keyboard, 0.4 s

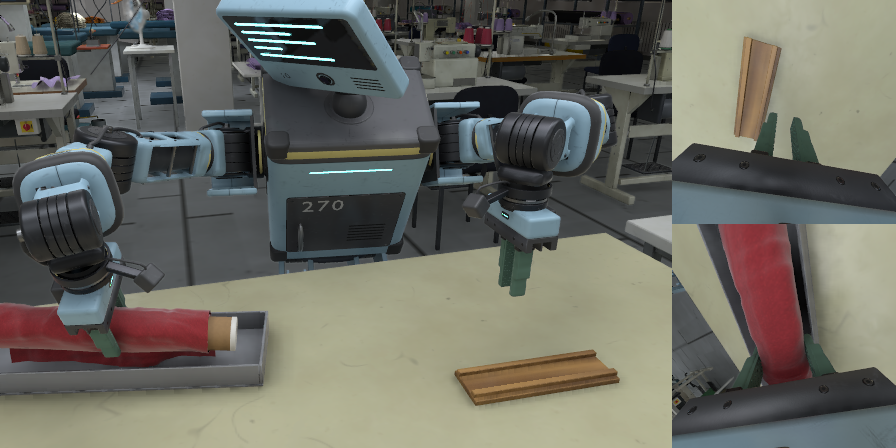R -306 427 669, 0 92 40, 6 40 -91, 50. L 253 386 726, 0 100 0, -25 0 97, 20. Base. Camera 509, 0 37 93, 100 0 0

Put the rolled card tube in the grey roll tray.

R> a4 f32 w46 i6 q1 j1 x8
